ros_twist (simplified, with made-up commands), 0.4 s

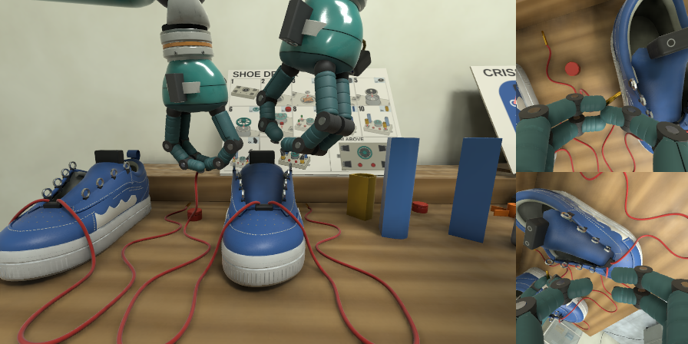R 454 -29 140, 17 29 -94, -78 -55 -31, 18, tips 0 -18 130, 12 17 130, -12 17 130. L 519 77 102, 22 -5 -98, -36 -93 -3, 0, tips 0 7 129, 12 -4 131, -12 -3 130. Base. Head 0 10. Camera 188 0 158, 98 0 -17, 0 -100 0

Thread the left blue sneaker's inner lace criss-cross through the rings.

right_twist: {linear: {x: -0.052, y: 0.001, z: -0.040}, angular: {x: 0.00, y: 0.00, z: 0.00}}
right_gripper: {position: 0.018}
right_thumb: {thumb_x: 0.000, thumb_y: 0.000, thumb_z: 0.000}
right_index: {index_x: 0.000, index_y: 0.000, index_z: 0.000}
right_middle: {middle_x: 0.000, middle_y: 0.000, middle_z: 0.000}
left_twist: {linear: {x: -0.080, y: -0.029, z: -0.012}, angular: {x: 0.02, y: -0.19, z: -0.69}}
left_gripper: {position: 0.000}
left_thumb: {thumb_x: 0.000, thumb_y: 0.000, thumb_z: 0.000}
left_index: {index_x: 0.000, index_y: 0.000, index_z: 0.000}
left_middle: {middle_x: 0.000, middle_y: 0.000, middle_z: 0.000}
cmd_vel: {linear: {x: 0.000, y: 0.000}, angular: {z: 0.000}}
head: {pan: 0.00, tilt: 0.00}
